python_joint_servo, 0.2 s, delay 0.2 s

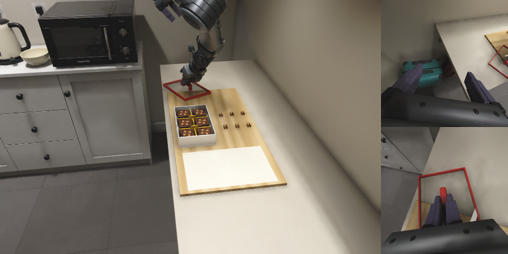R joints 46 28 -96 74 -33 5 -151, 379 -29 54, -9 61 -79, 99 10 -4, 13. L joints 21 66 -42 84 -36 14 -136, 523 386 221, 49 -54 -68, -74 -67 0, 94. Torso joints 652. Base. Camera -89 -1013 626, 36 71 -61, 89 -45 0
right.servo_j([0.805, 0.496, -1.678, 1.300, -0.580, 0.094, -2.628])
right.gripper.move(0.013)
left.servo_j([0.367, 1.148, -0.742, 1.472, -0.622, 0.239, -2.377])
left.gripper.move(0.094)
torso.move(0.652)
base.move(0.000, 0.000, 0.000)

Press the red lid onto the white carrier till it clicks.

right.servo_j([0.853, 0.627, -1.641, 1.526, -0.635, 0.028, -2.541])
right.gripper.move(0.000)
left.servo_j([0.365, 1.147, -0.742, 1.474, -0.620, 0.238, -2.376])
